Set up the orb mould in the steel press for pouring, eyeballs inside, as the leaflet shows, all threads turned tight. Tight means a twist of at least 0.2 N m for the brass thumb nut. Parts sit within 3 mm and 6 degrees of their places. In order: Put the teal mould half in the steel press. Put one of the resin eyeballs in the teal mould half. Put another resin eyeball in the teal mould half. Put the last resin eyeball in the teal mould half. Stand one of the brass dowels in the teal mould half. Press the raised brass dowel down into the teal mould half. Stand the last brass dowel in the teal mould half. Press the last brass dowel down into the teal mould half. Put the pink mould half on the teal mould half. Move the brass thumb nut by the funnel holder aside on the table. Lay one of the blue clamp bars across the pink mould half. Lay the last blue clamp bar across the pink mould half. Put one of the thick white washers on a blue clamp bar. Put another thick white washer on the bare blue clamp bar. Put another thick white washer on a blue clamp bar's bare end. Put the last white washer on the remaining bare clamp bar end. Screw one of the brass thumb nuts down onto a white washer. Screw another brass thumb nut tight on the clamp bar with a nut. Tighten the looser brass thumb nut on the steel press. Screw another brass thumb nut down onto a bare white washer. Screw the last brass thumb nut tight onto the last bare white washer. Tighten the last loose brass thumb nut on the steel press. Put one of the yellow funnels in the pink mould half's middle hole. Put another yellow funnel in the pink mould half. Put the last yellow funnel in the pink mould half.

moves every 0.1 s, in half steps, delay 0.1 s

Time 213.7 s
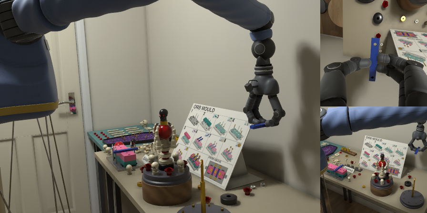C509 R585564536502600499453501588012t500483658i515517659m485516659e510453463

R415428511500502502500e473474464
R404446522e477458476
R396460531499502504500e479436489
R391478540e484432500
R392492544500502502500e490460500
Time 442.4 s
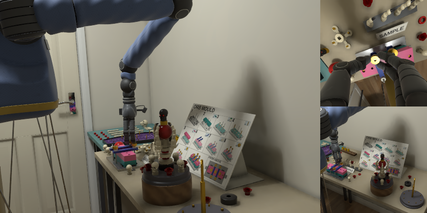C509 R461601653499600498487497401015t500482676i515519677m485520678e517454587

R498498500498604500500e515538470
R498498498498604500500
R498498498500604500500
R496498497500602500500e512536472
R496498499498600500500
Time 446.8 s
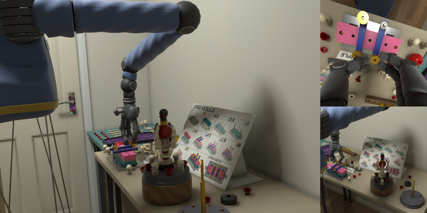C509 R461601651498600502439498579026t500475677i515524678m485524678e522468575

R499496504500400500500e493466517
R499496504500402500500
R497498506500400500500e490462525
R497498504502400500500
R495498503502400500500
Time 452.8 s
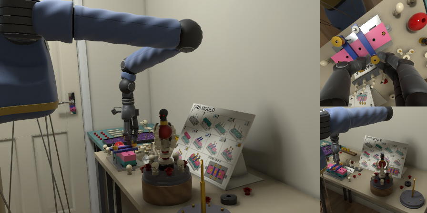C509 R461602651500600503533497594013t500482676i515518678m485517678e523485569

R497498504500544500500t500505498i500496499m500496499
R498498502500524498500t500499500i500500501m500499500
Rt500499500i500502500m500502500
R498498502500502500500t500498500i500503500m500503500
Rt500497500i500504500m500504500
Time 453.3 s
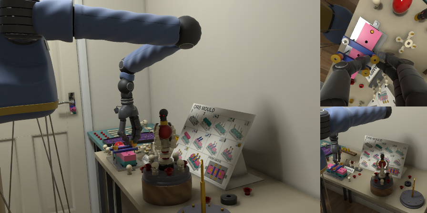C509 R460602652502600502564497576016t500480677i515519678m485518678e523482572

Rt500496500i500505500m500504500
Ri500503500
Rt500497500i500501500m500502500
R498498502500488500500e500492500
R498498500500464500500i500501500m500501500
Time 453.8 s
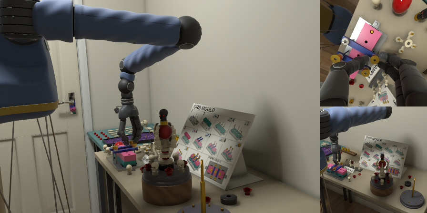C509 R460602652502600502565497576024t500476677i515523678m485522678e523482571

R500496500500440500500
R500496500500420500500e502478498
R500494500500408498500
R500496500500404500500
R500498500500406500500e502476498
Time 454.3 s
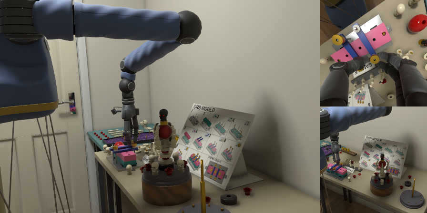C509 R461601651500600503504497600026t500475677i515524678m485523678e523476572

R502498500502406500500
R502498502502406500500
R502498502500404500500
R501498504500402500500t500498500e495464517
R499498504500402500500t500499500
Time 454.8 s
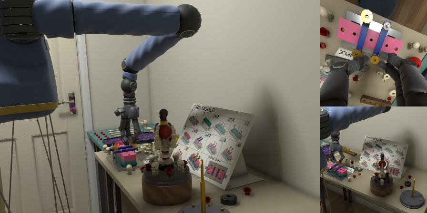C509 R462601652498600502432497573026t500475677i515524678m485523678e523471573

R497498504500402500500e493464521
R497498504502402500500
R497498504502400500500
R495498503502400500500e488470524
R497498504500400498500
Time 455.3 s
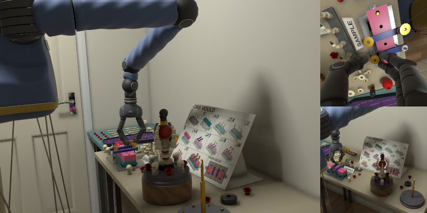C509 R462602652497600500402497482027t500475677i515524678m485523678e520459581

R497496506500400500500e485462530
R495498503500396500500
R495496503502396500500
R494498501502398500500e484466526
R494496501502396500500
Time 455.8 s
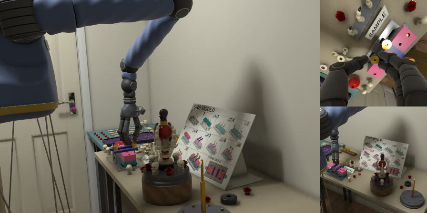C509 R461601653499600498448497415027t500475677i515524678m485523678e517452587

R494498501500396500500e476462535
R494498501500394500500
R494498501502396500500
R494498499502396500500e478466527
R496498497502396500500
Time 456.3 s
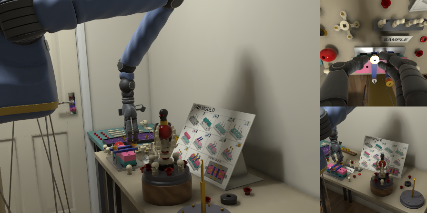C509 R461601653501600497540497409027t500475677i515524678m485523678e511441596

R496498497500396500500
R496498497500396500500e478468523
R496498499502396500500
R496500497502398500500
R499500496502400500500t500503500i500497500m500497500
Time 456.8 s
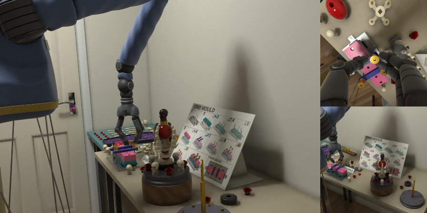C509 R460602652502600500599498489027t500475677i515524678m485523678e504430604

R498500498500420500500t500505500i500496500m500495500e500498498
R498498500500442500500i500496500e510514489
R498498500500466500500t500505500i500496500m500495500
R498498502500484500500t500505500i500496500m500495500
R498498502500498500500t500501500i500499500m500499500
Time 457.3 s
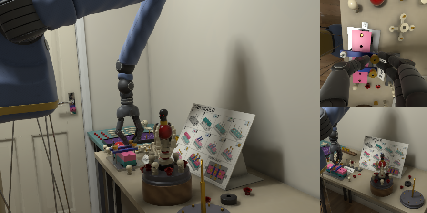C509 R460602652502600501590498543018t500479677i515520678m485519678e504430603

R496498501500508500500t500504498i500497499m500497499
R495500503500526500500t500508496i500494497m500494497e529540472
R497500504500548500500t500511495i500491496m500491496e541558458
R500500502500572500500i500492497m500490496
R497498504498590498500
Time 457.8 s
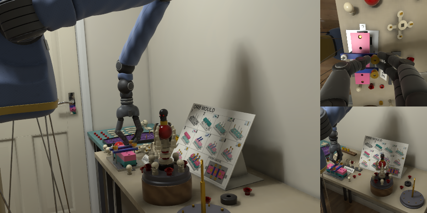C509 R460602652502600501596498527014t500482676i515518677m485518678e508436599

R497498504498598498500
R497498504498600500500t500510496
R499498504500602500500e520536475
R501498504500604500500
R499498504498602500500
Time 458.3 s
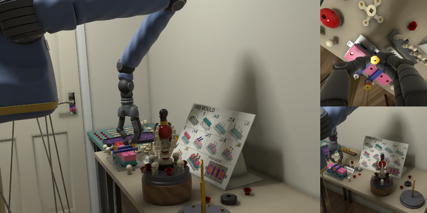C509 R460602653502600499582498443013t500482675i515517677m485517677e513446593

R502498502498602500500e516536476
R502498502498604498500
R502498502498604498500
R502498500498604500500e517536470
R502498500500604500500
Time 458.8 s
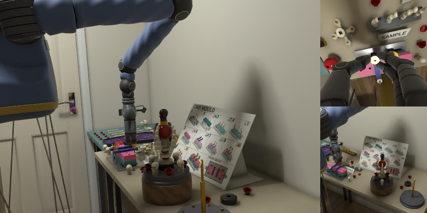C509 R461602653500600497502497400013t500482675i515517677m485517677e517456587

R502498500500602500500
R500498498498602500500
R500498498498604500500
R500496498498602500500e510528475
R498498498498600500500
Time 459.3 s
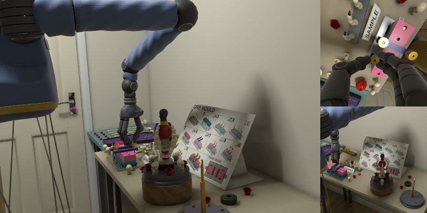C509 R462602653498600498419497441013t500482675i515518677m485517678e521466579

R498498498498598500500
R498496498500596500500e506528477
R496498497500592498500e504504488
R496498497498592500500
R496496499498594500500e504520484
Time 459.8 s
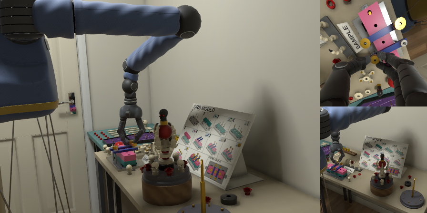C509 R462602652498600501404497526013t500482675i515518677m485517678e523472574

R496498499500600500500
R494498499500600500500
R494496499498598500500e502528488
R494498499498596500500
R494498501500596500500e499524492
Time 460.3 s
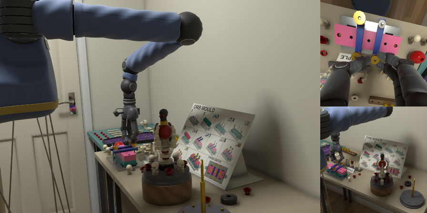C509 R461602651499600502468498595013t500482675i515518677m485517678e523480570

R494496501500596500500
R496496501498594500500
R495498503498588500500e497510506
R495498503500572500500e500472512
R495496503500550500500t500506498i500495499m500494498
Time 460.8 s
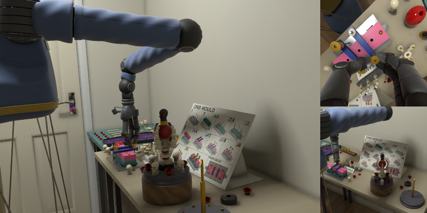C509 R461602651501600502543498590013t500482675i515518677m485517677e523484570

R498496502500528500500t500502500i500499500m500499500e499486504
R498498502500514500500t500499500i500501500m500501500
R498498502t500498500i500503500m500503500
Rt500497500i500504500m500504500
Rt500498500
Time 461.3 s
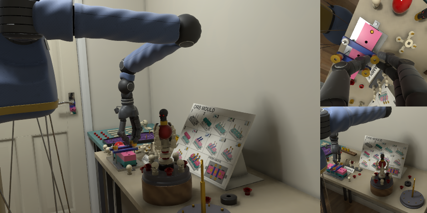C509 R460602652501600502565497576016t500480676i515519677m485518678e523480572

Rt500498499
R498494502t500499500m500502500
R498484502t500498500i500501500m500502500
R498470500500496500500t500495501i500504500m500505500e502470498
R498454500500486500500e501428508
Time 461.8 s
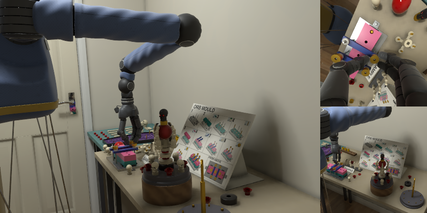C509 R461601652501600502565497576022t500477676i515522678m485522678e523479572

R506444499500470500500e501414504
R525446496500446500500e505428481
R544454491498426500500e510446461
R557466486500418500500e509456453
R559476487500418500500e509460453
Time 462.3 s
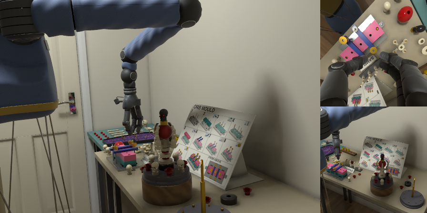C509 R466589651501600502532497595031t500473676i515526678m485526678e524461570

R559484485500420500500e509468453
R555488484500422500500e510488451
R555494482500422500500
R556500476500420500500
R557500474500420498500
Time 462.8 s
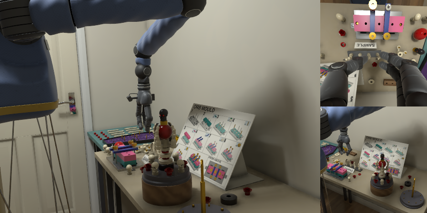C509 R483585645498600502454498589031t500473676i515526678m485526678e527453555

R556504468500416498500e501476466
R552508465500414498500e501474466
R550510461500416498500e502480464
R545516456500416498500e501482466
R542518454500414498500
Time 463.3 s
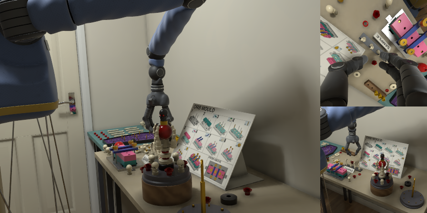C509 R497587637498600501408498539031t500473676i515526678m485526678e527448548

R536522449500412498500
R533524446500412498500
R529524442500410500500e499484465
R521522441500410500500
R515524440500410498500
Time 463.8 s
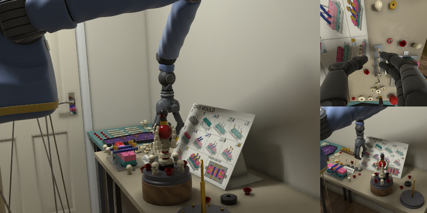C509 R508594621499600499412498453031t500473676i515526678m485526678e527443537

R510524437502412498500e500492464
R508522434502412498500e498488463
R502520434500410500500e498488463
R494518432500410500500e498490463
R492514434502412498500e496488463
